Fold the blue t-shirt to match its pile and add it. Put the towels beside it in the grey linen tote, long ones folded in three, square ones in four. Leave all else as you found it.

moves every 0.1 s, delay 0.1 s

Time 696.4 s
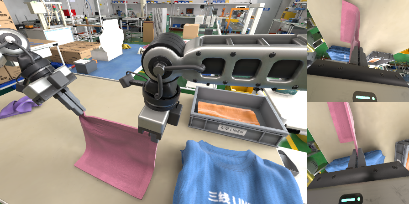C535 R500570306494599514534489594003e571513275 L446565326553585493527490596003e379534271 E520534

hold
R501500500
hold
hold
hold
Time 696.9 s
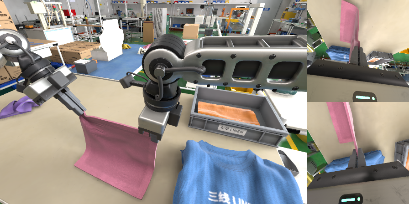C534 R500570307494599515534488593003e572513275 L446565326553585494527490596003e378534271 E520534

hold
R500506504502502499500 L500507505502500500500
R500513507504503498500 L500513510504500499500
R500516508505504498500 L500517512505499498500
R500516508506504498500 L500517511505499498500
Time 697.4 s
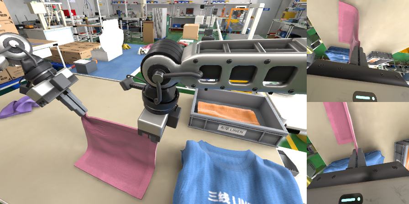C535 R500574308496598518536484592003e570514275 L446569329554584497527487595003e378535271 E520534

R500516507506503497500 L500516510505500499500
R499516506506503497500 L500516509506499499500
R497513500507503497500 L497514502506497498500
R495511493508502497500 L494511492507496497500
R493509489508501497500 L492509488508496497500
